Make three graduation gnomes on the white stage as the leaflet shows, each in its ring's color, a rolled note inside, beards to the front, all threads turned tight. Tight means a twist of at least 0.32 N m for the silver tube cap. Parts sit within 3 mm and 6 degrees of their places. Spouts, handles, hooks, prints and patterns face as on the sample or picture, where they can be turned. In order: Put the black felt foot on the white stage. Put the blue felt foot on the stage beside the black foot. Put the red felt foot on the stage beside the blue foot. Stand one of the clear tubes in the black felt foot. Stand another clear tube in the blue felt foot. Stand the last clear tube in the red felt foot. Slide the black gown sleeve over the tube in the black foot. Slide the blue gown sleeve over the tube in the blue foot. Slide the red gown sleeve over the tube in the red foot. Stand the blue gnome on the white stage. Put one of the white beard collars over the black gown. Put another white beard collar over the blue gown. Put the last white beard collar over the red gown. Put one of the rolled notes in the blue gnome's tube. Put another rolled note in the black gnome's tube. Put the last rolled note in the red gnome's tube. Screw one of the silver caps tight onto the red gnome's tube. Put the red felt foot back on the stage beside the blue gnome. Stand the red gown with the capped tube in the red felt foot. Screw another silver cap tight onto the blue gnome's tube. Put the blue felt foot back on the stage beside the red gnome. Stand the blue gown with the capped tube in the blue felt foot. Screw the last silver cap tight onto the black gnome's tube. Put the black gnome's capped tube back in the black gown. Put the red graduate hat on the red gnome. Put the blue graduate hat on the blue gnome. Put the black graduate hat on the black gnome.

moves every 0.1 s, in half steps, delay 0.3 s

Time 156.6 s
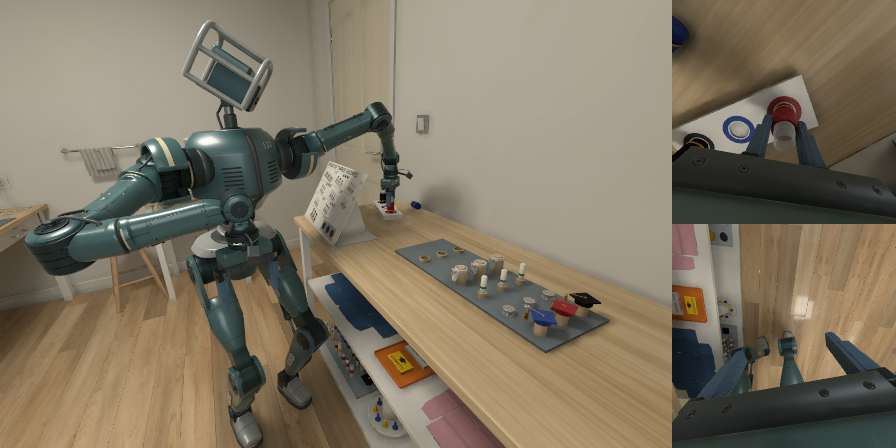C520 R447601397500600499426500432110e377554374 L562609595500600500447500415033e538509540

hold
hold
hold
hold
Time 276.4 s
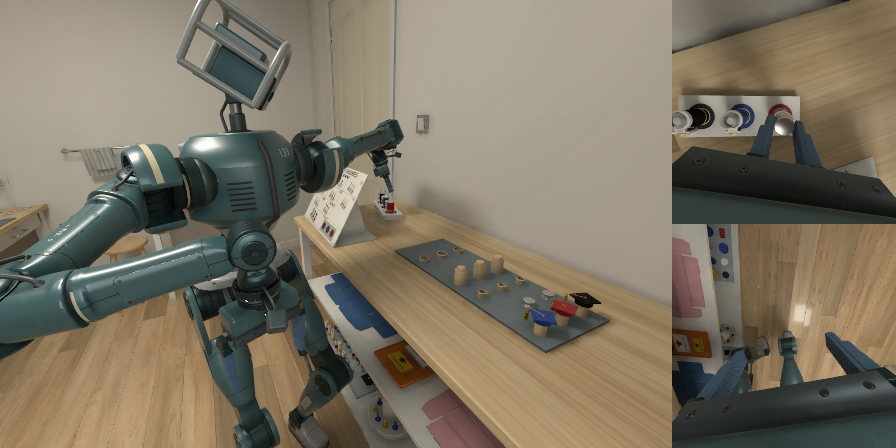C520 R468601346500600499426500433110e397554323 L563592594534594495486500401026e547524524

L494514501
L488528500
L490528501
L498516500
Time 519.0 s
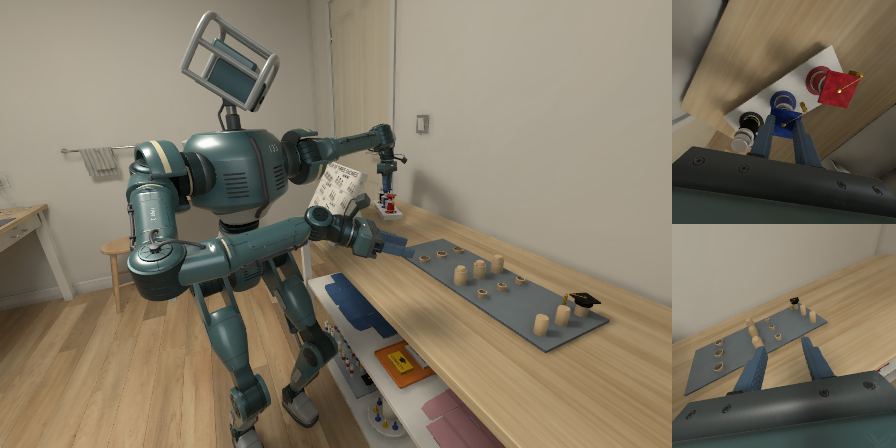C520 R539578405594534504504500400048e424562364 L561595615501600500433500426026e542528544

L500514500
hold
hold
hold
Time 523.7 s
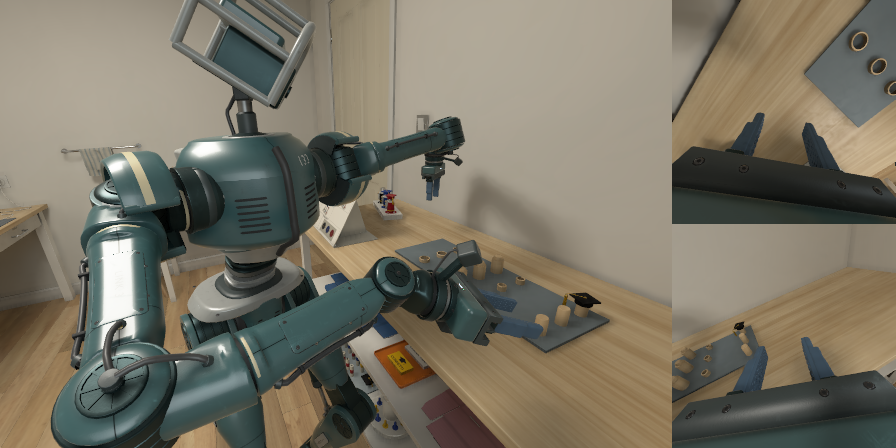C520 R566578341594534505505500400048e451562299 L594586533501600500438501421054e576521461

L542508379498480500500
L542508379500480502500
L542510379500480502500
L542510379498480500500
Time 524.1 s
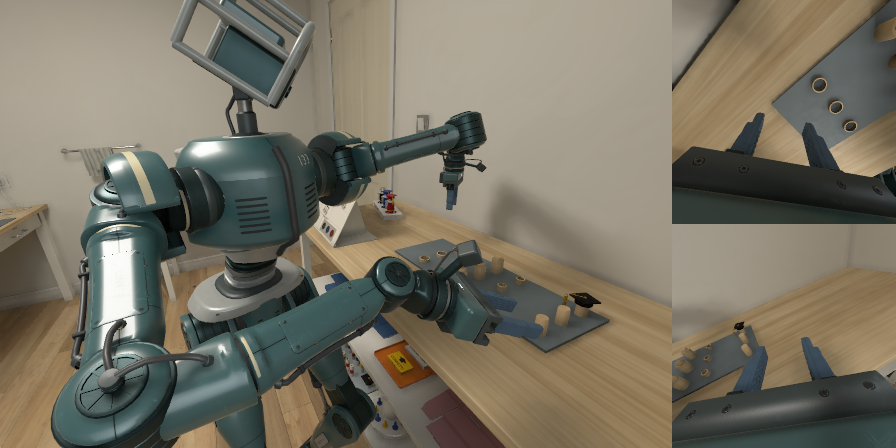C520 R566578341594534505505500400048e451562299 L603588507501600500449501414054e578519438

L544510379498478500500e474504422
L542508379498478500500
L542510379500478500500
L542510381500480500500
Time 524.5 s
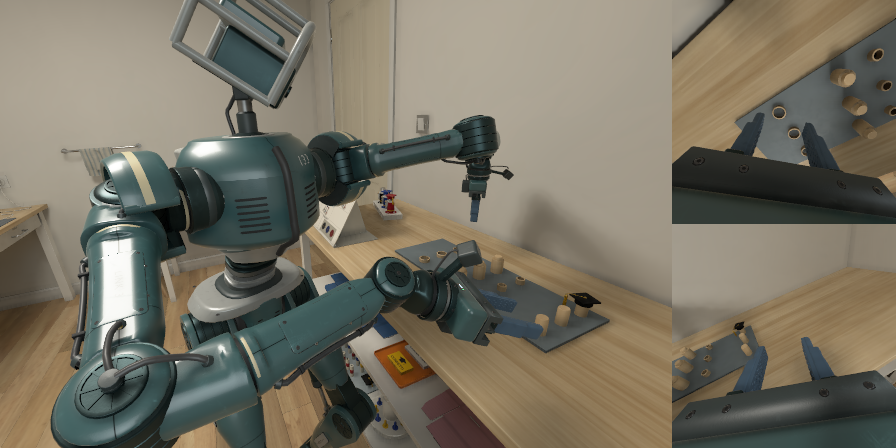C520 R566578341594534505505500400048e451562299 L612590480500600500462500407054e574521417

L544510379498480500500
L544510379498480500500e477512461
L542510379500480500500e476512465
L542508379500480500500e483516474
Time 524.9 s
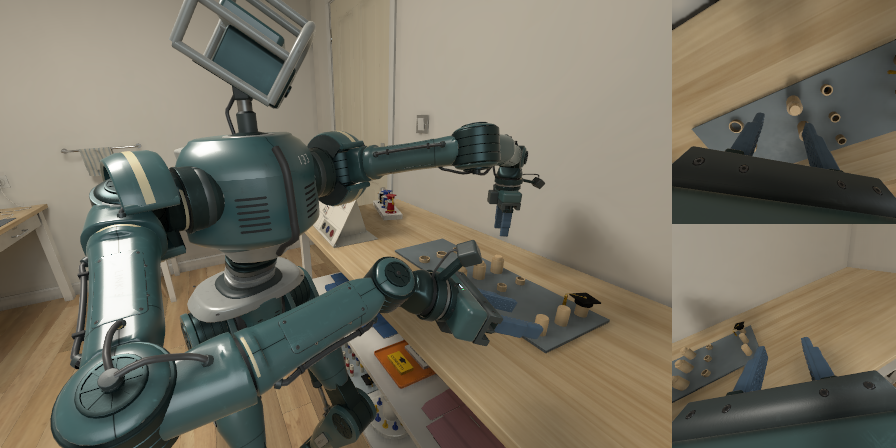C520 R566578341594534505505500400048e451562299 L621592454500600500477500403054e568524403

L542510379498482500500
L544514381498484500500
L541522386500486500500
L535534402500490498500
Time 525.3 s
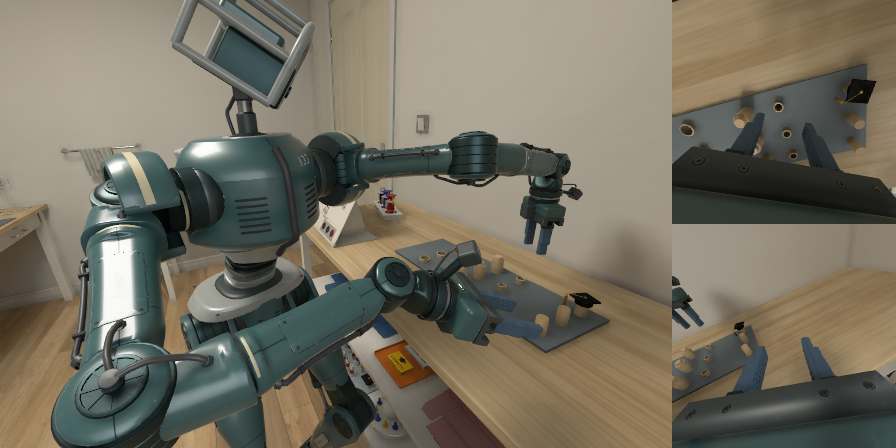C520 R566578341594534505505500400048e451563299 L629595428500600500492500400054e564527395

L528544423498494498500
L518544458
L508538485498498500500
L502522498
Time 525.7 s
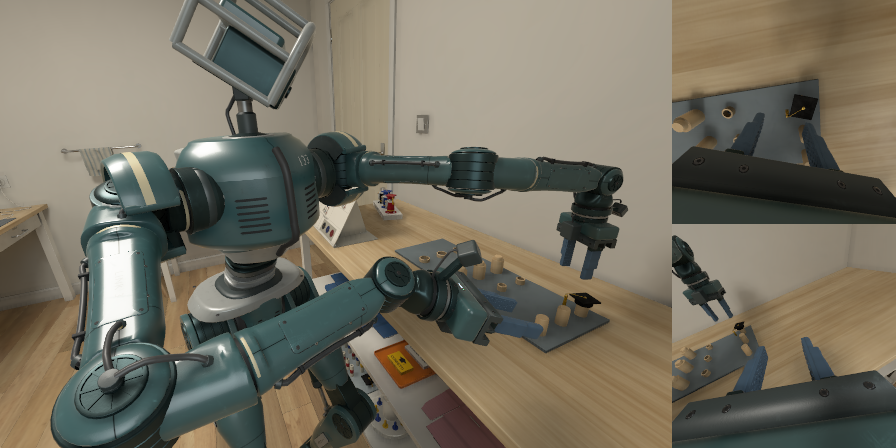C520 R566578341594534505505500400048e451562299 L638599404500600501501501400054e564535395

hold
hold
hold
hold
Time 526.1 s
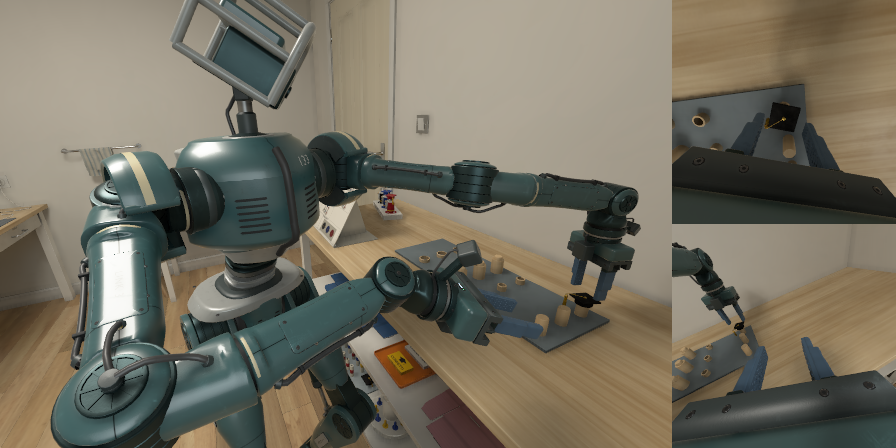C520 R566578341594534505505500400048e451562299 L640607398500600500503500400054e566540397

hold
hold
L500502502
hold
L500500502
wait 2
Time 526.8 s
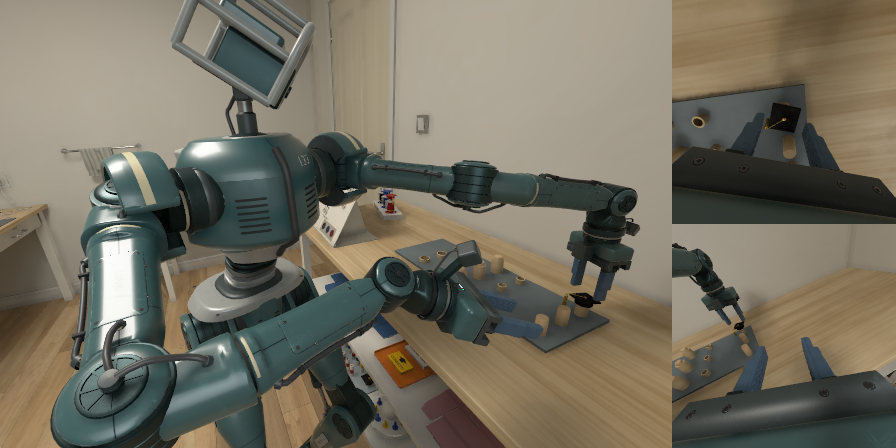C520 R566578341594534505505500400048e451562299 L640607398500600500503500400054e566540397

L500514500e500504502
L500530498500498500500e505510507
L500534498
L500528500
L500516500
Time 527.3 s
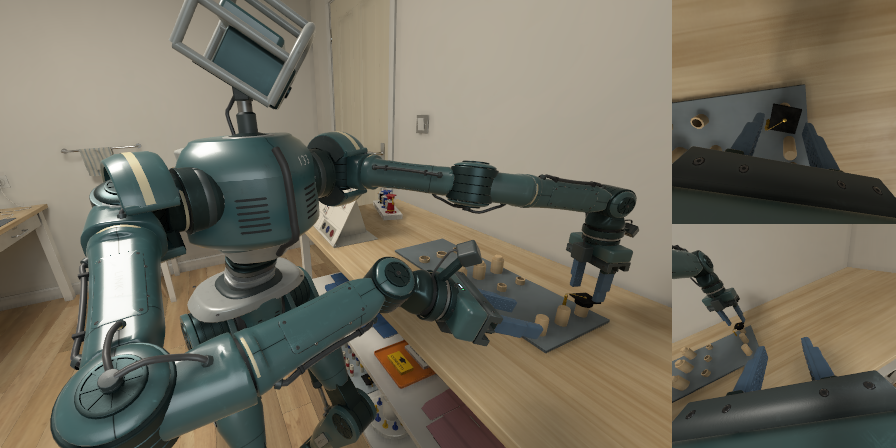C520 R566578341594534505505500400048e451563299 L640609398500600500503500400054e566540397

hold
hold
L502500502500500500487
hold
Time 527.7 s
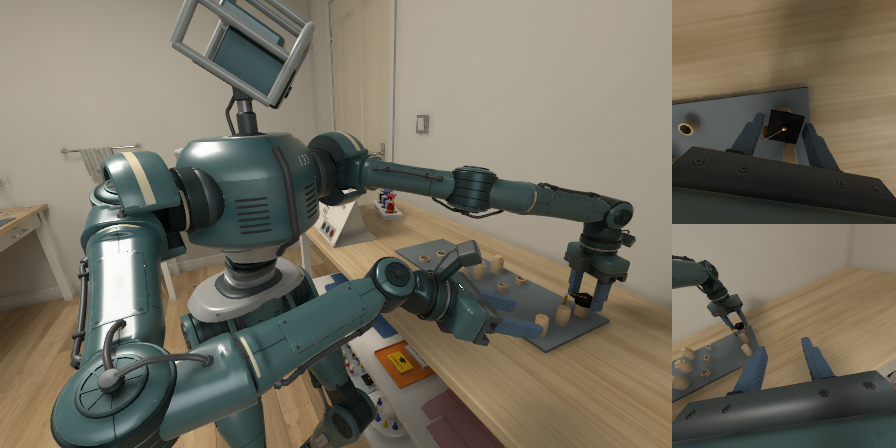C520 R566578341594534505505500400048e451562299 L640614398500600500504500400054e566543399

L500500500
L500500500500500500497
hold
L500500500500500500490
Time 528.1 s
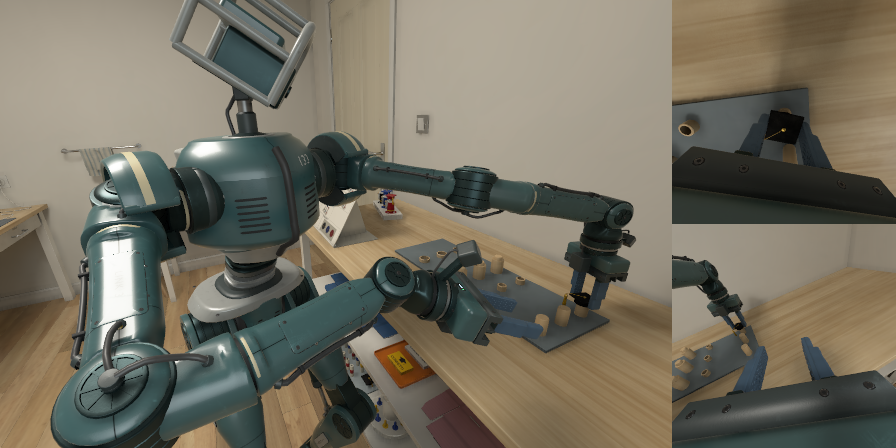C520 R566578341594534505505500400048e451562299 L640614398500600500504500400042e567543399

hold
hold
L500500500500500500505
hold
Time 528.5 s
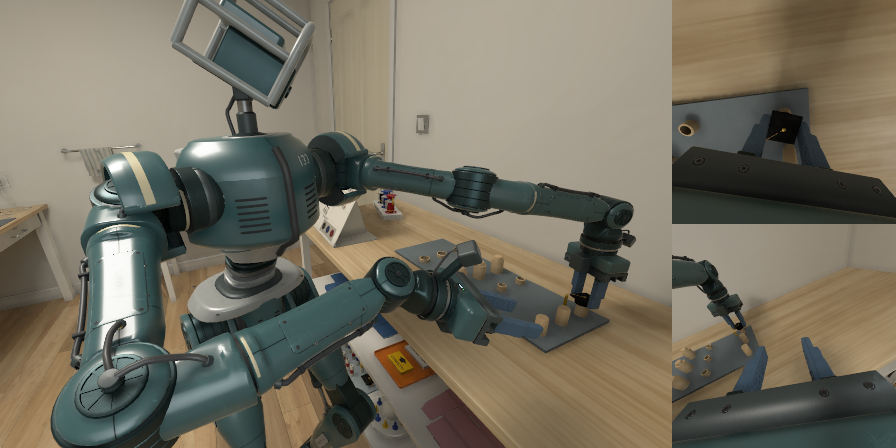C520 R566578341594534505505500400048e451562299 L640614398500600500504500400037e567543399

hold
hold
hold
hold
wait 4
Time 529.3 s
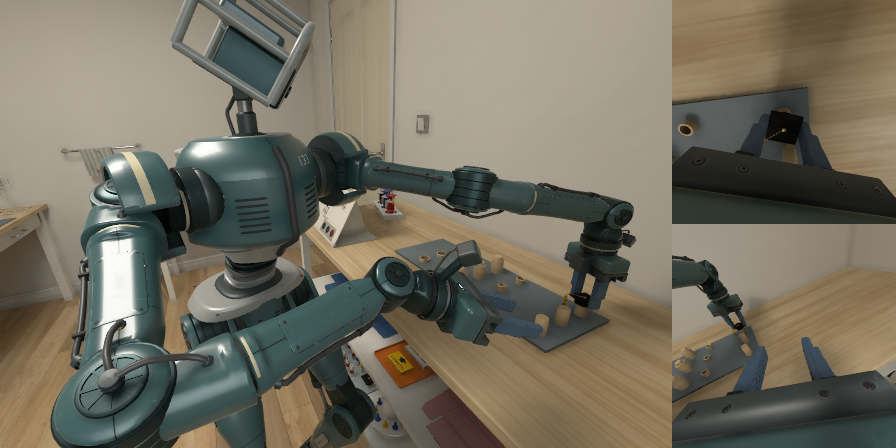C520 R566578341594534505505500400048e451562299 L640614398500600500504499400041e567543399

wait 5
L500486500
L500470500
L500454498
L498448498
L500452500
L500464500
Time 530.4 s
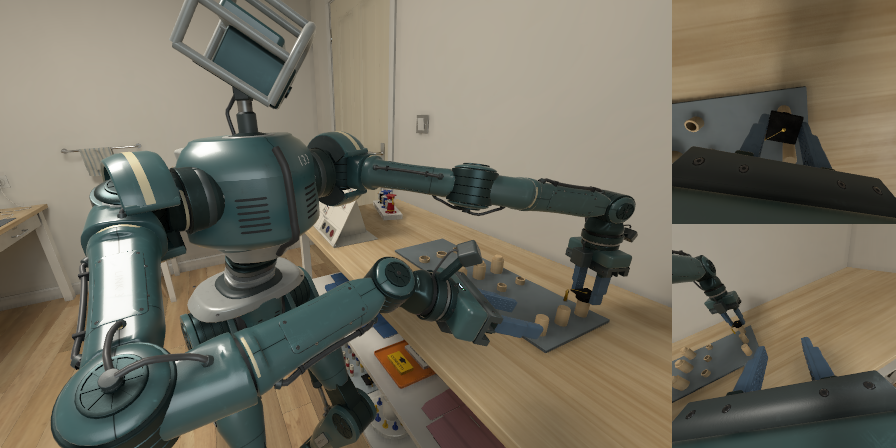C520 R566578341594534505505500400048e451562299 L640610398500600499504499400041e566542398

L500480500
hold
hold
hold
